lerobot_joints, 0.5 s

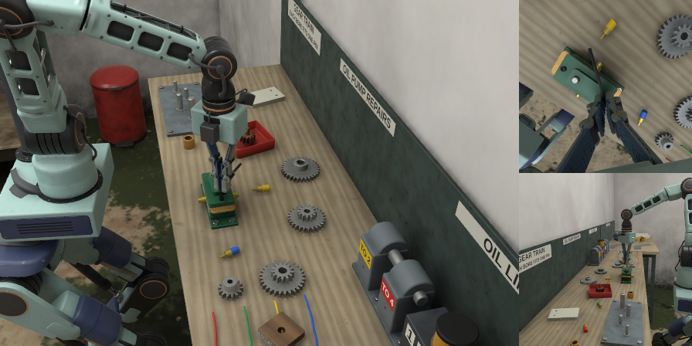R joints -88 -23 -92 118 -26 64 -52, 383 -112 98, -1 1 -100, 87 -50 -1, 4. Torso joints 251. Base. Camera 387 -1051 814, 6 80 -60, 100 -8 0
{"j1.pos": -87.5, "j2.pos": -23.4, "j3.pos": -91.7, "j4.pos": 118.2, "j5.pos": -25.6, "j6.pos": 63.9, "j7.pos": -52.2, "grip.pos": 3, "t1.pos": 251.5, "forward.pos": 0.0, "left.pos": 0.0, "turn_left.pos": 0.0}

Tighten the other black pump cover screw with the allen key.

{"j1.pos": -95.5, "j2.pos": -11.9, "j3.pos": -107.4, "j4.pos": 117.5, "j5.pos": -12.9, "j6.pos": 59.7, "j7.pos": -2.1, "grip.pos": 0, "t1.pos": 251.5, "forward.pos": 0.0, "left.pos": 0.1, "turn_left.pos": 0.0}
